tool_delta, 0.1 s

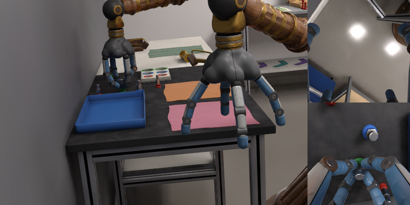R -163 419 1723, 0 100 0, -85 0 -53, 18, tips 0 -17 178, 20 0 178, 1 20 179, -18 0 179. L 151 364 1003, 0 100 0, -2 0 100, 195, tips 0 110 179, 110 0 179, 0 -110 179, -110 0 179. Base. Camera 1255, -3 28 96, 100 9 0

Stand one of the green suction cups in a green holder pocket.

R499497481500500500485t500507496i491500496m499490495r510500495 L500500500500500500500 B500500500
